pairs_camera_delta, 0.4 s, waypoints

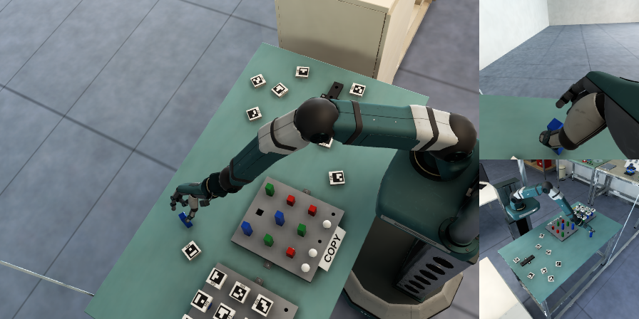R -184 167 1320, -34 82 46, -74 -53 40, 30, tips 15 16 124, 15 78 126, 6 44 74. Base. Camera 1322, -15 -45 -88

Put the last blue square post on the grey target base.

position x=+2 y=+1 z=+8 rotation rx=+0.0 ry=-0.1 rz=+0.1 grip=-10 thumb thumb_x=+0 thumb_y=+9 thumb_z=+0 index index_x=+0 index_y=-9 index_z=+0 middle middle_x=+0 middle_y=+0 middle_z=+0 | base forward=+0 left=+0 turn_left=+0.0
